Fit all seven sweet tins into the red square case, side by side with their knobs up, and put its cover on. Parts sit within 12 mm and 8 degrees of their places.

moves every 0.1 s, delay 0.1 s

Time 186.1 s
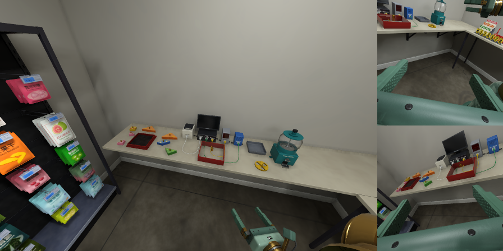C531 R560643318477518596595525518110e623583252 L453668277583523552553498416110e426618190 E477531

hold
R499499500
R496497501502499500500
R491493503504497500500
R484489506507495500500
R476484507510493500500
R470479507513490500500e493510509
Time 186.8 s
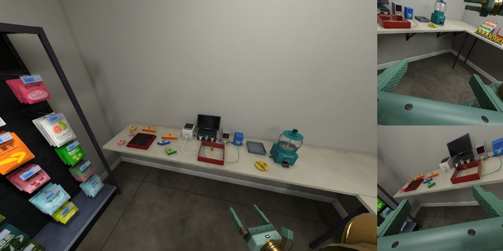C531 R555640320472511596594523524110e622586252 L453668277583523552554498416110e426618190 E477531

R464473507516488500500e493511513
R458468506519487500500e490514514
R453464503522486499500e488516515
R449460498526484498500e486516518
R445457493529482498500e484517521
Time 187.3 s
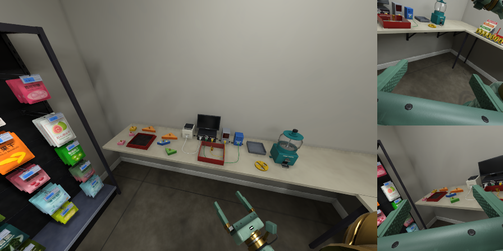C531 R534624322452481586586510550110e616593259 L453668277583523552554498416110e426618190 E477531

R443455486533481498500e481517524
R441455479536481497500e479516527
R441456471539481496500e477514531
R443460463542481496500
R446466457545482495500
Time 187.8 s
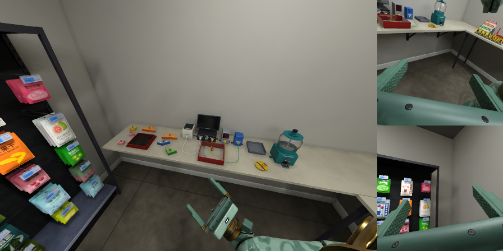C531 R504601312429443541566467568110e605602273 L453668277583523552554498416110e426618190 E477531

R449475453548483495500
R453485450551483495500
R458497451554484495500
R463509456557486495500
R468519465558487496500e468486545
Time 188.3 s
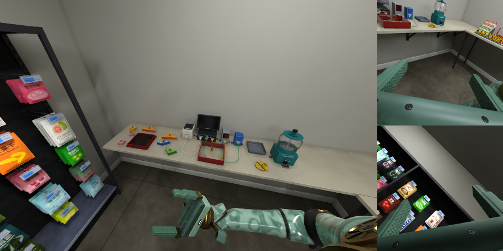C531 R479593288423447466546416528110e589602295 L453668277583523552554498416110e426618190 E477531

R471529476559488497500e467482543
R474535490561489498500e467475544
R477538506562490499500e468468543
R479537522561491500500e470463540
R481533534559490501500e471460536
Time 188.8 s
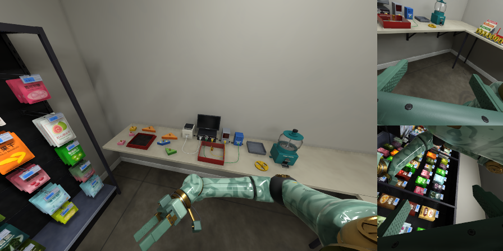C531 R465608281433512427546430446110e573589315 L453668277583523552554498416110e426618190 E477531

R486526538556488500500e472458531
R494521535552485497500e474457526
R505519526546482491500e475458522
R517520516540481484500e475459518
R530521510535482478500e476463513
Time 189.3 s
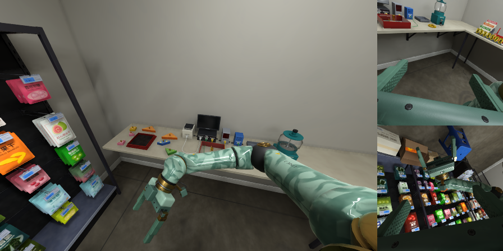C531 R462621297453574452565492424110e559568328 L453668277583523552554498416110e426618189 E477531

R542520508531485474500e477465509
R549517508528489473500e479470506
R549511510526492474500e479473504
R546505512524495477500e483476503
R542500514522498481500e484478501
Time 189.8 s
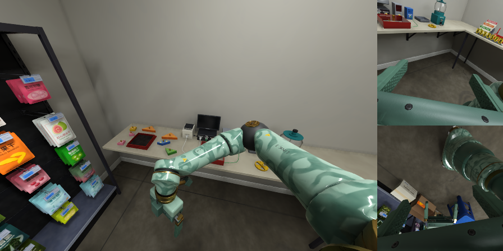C531 R483630303498600494579498438110e549553331 L453668277583523552554498416110e426618190 E477531

R536496513519500484500e487484500
R531494512516501487500
R525494510514501490500
R519495508511501492500
R513495505508500494500e493495499
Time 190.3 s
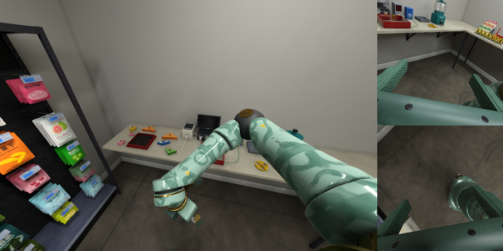C531 R499628310520595525579500438110e544545331 L453668276583523552554498416110e426618190 E477531

R508496503505500497500
hold
R502500500
hold
hold
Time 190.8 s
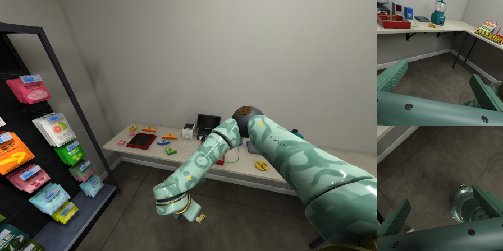C531 R502627311524592531578500438110e544544331 L453668277583523552554498416110e426618190 E477531

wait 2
L500501501500500501500
L499503503500501504500
L498506506500501506500
L497509508500501508500
L496511510500501510500
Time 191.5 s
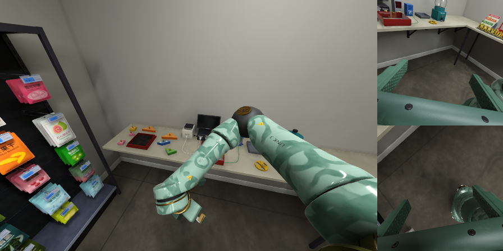C531 R502627311524592530578500438110e544544331 L452671279581529551553502415110e426618191 E477531

L494512513500502513500e492499509
L491514516501502516500e490499511
L487515519502502519500e490499512
L484515521503502521500e491499513
L481513525505502523500e491499515
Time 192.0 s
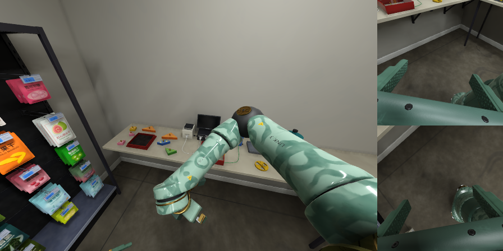C531 R502627311524592530578500438110e544544331 L447678287571550549546519413110e421618198 E477531

L477511529506502525500e490498516
L472508533508502527500e489497518
L467503537511502530500e488496519
L463497541513503532500e487495519
L462488545516504533500e487495521
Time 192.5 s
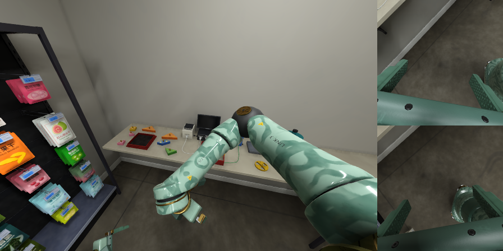C531 R502627311524592530578500438110e544544331 L432681305543570557524551418110e415616207 E477531

L461479550519505534500e486493522
L462469553521506536500e486492522
L465458555523507537500e486491523
L472447555526510537500e486489522
L480438554528513537500e486488522
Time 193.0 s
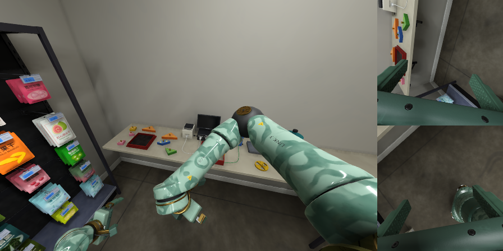C531 R502627311524592530578500438110e544544331 L413664333509559580472578445110e408611219 E477531

L490431550528515537500e486487522
L501426545529517538500e486485522
L513425538530520538500e486483522
L524428530529523538500e486482521
L534434521527525538500e486482520
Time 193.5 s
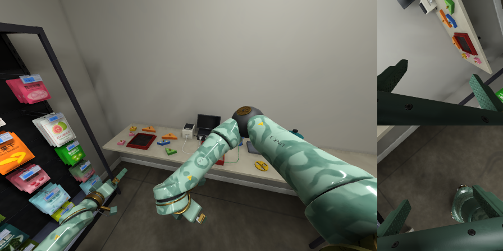C531 R502627311524592530578500438110e544544331 L416627355513518598415552502110e400603231 E477531

L541443512525526539500e486480519
L545456503522528539500e487479518
L546468495520530539500e487478517
L543483488516530540500e487477516
L535497483513529540500e488476514
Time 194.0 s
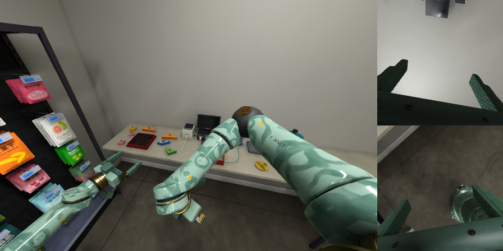C531 R502627311524592530578500438110e544544331 L438606356555506583419478555110e393592240 E477531

L527509480510529540500e489476514
L518518478507528540500e490477513
L508525477504526540500e491477512
L496528479501523539500e492477511
L484530480500520539500e492477510
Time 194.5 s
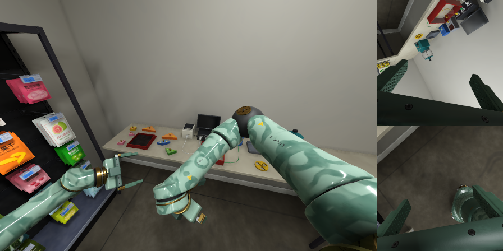C531 R502627311524592530578500438110e544544331 L445616345571545553486435574110e388580246 E477531

L472529483498517538500e493478509
L463525485497515537500e494478508
L457520488496512535500e495479507
L452514491496510534500e495480506
L450508493496507532500e496482505
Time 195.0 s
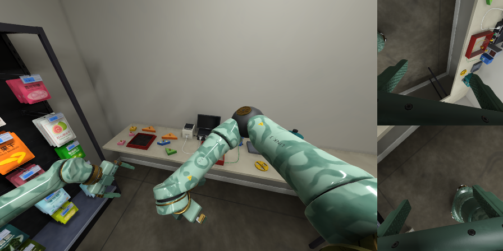C531 R502627311524592530578500438110e544544331 L426628338540585535545449573110e385570250 E477531

L450503494496505530500e496483504
L452498495497503527500e496484503
L454495496497502525500e497486503
L458491497498501522500e498488503
L463489498498500520500e498488501
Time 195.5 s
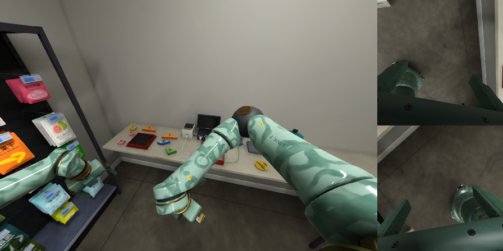C531 R502627311524592530578500438110e544544331 L401627335498596528566480572110e383562251 E477531

L468488498498500517500e499489503
L473490498498499514500e499491501
L478491499499499511500e499494500
L484493499500499509500
L490494499500500506500
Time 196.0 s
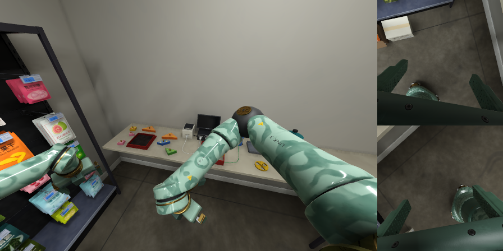C531 R502627311524592530578500438110e544544331 L387622335475593526568498573110e382558252 E477531

L495496499500500503500
hold
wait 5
L501499499
hold
hold
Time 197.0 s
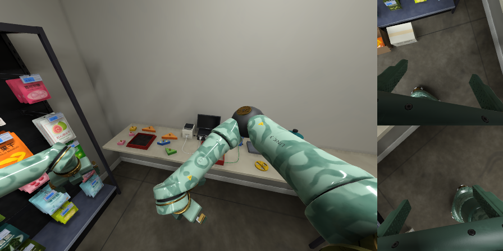C531 R502627311524592530578500438110e544544331 L386621334473593526568500573110e382557252 E477531

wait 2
B501500500
B502501499
B503501498
B504502498
L500500500 B505502498
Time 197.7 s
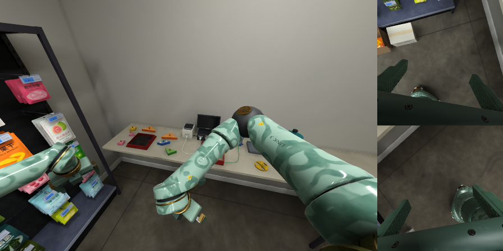C531 R502627311524592530578500438110e544544331 L386621334473593526568500573110e382557252 E477531

B506503498
B507503497
B508503496
B509503496
B509504496
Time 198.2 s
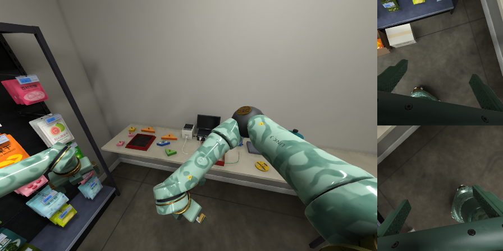C531 R502627311524592530578500438110e544544332 L386621335473593526568500573110e382557252 E477531

B510504496
B511504495
B513505494
B513505494
B514505494
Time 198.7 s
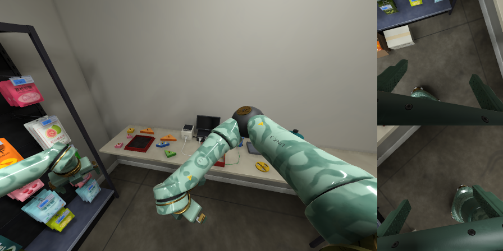C531 R502627311524592530578500438110e544544332 L386621335473593526568500573110e381557253 E477531

B515506494
B516507493
B516507493
R500500500500500499500 B517507492
B518507492
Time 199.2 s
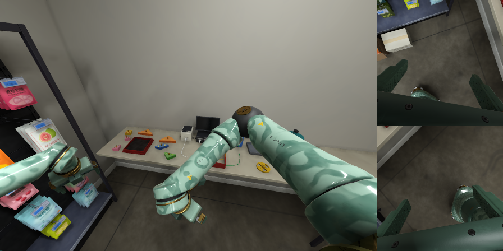C531 R502627311524592530578500438110e544544332 L386621335473593526568500573110e381557253 E477531

B519507491
B520507491
B521508491
B521508491
B521509491
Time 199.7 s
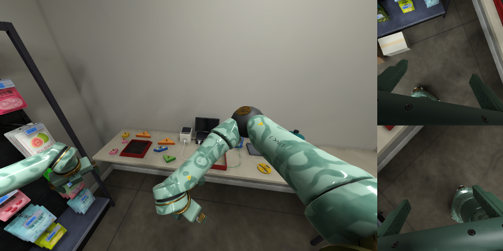C531 R502627311524592530578500438110e543544332 L386621334473593526568500573110e381557253 E477531

R500499499 B522509490
B523509490
B524509490
B525509489
B525510489
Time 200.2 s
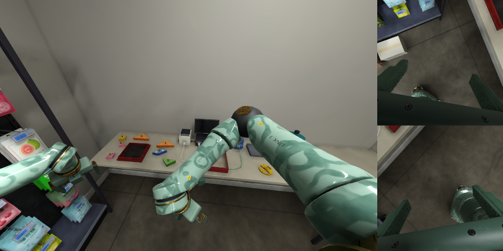C531 R502627311524592530578500438110e543544332 L386621335473593526568500573110e381557253 E477531

B525510489
B526510489
B527510488
B527510488
B527511488
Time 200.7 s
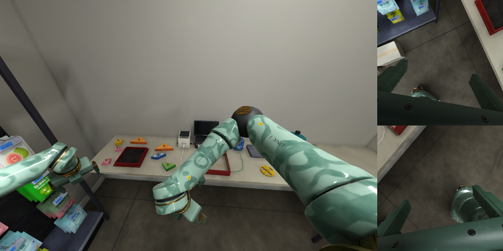C531 R502627311524592530578500438110e543544332 L386621335473593526568500573110e381557253 E477531

B528511488
B528511487
B529511487
B529511487
B529511487
